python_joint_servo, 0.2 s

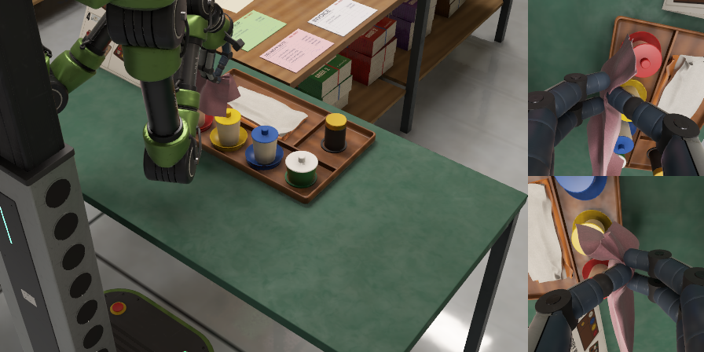R joints -28 1 135 -18 -99 -160, 423 -74 1045, -1 0 -100, -100 1 1, 0, tips 0 4 140, 12 15 144, -12 15 144. L joints -28 0 135 -20 -100 -158, 422 85 1044, -1 0 -100, 100 8 -1, 0, tips 0 0 143, 12 -14 146, -12 -16 144. Torso joints 685. Base. Camera -768 -1142 2168, 58 45 -67, 61 -79 -1
right.servo_j([-0.496, 0.010, 2.350, -0.317, -1.726, -2.789])
right.gripper.move(0.000)
right.move_thumb(0.000, 0.004, 0.140)
right.move_index(0.012, 0.015, 0.144)
right.move_middle(-0.012, 0.015, 0.144)
left.servo_j([-0.480, 0.003, 2.358, -0.351, -1.742, -2.754])
left.gripper.move(0.000)
left.move_thumb(0.000, 0.000, 0.143)
left.move_index(0.012, -0.014, 0.146)
left.move_middle(-0.012, -0.016, 0.144)
torso.move(0.685)
base.move(0.000, 0.000, 0.000)

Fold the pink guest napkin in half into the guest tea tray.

right.servo_j([-0.423, 0.075, 2.272, -0.274, -1.695, -2.836])
right.move_thumb(0.000, 0.024, 0.126)
right.move_index(0.012, -0.004, 0.136)
right.move_middle(-0.012, -0.004, 0.136)
left.servo_j([-0.455, 0.087, 2.257, -0.335, -1.716, -2.765])
left.move_thumb(0.000, -0.025, 0.125)
left.move_index(0.012, 0.013, 0.134)
left.move_middle(-0.012, 0.001, 0.137)
